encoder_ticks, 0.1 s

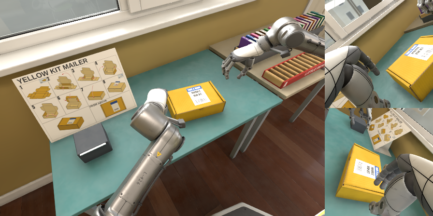R joints 43 48 -37 110 76 -64 -12, 637 -133 163, 5 13 -99, 39 91 14, 36, tips 14 25 134, 25 77 136, 7 77 136, -12 77 131. L joints 16 50 -32 132 18 -57 40, 585 212 154, 34 -15 -93, -85 36 -38, 38, tips 12 -13 134, 16 -88 136, 7 -47 80, -11 -43 71. Torso joints 647. Base. Camera 157 329 649, 64 -17 -75, -32 -94 -7
2540,2590,1629,3300,2914,1324,1909,36,14,25,134,25,77,136,7,77,136,-12,77,131,2225,2621,1685,3544,2255,1404,2507,38,12,-13,134,16,-88,136,7,-47,80,-11,-43,71,647,0,0,2048

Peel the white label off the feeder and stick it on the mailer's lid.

done
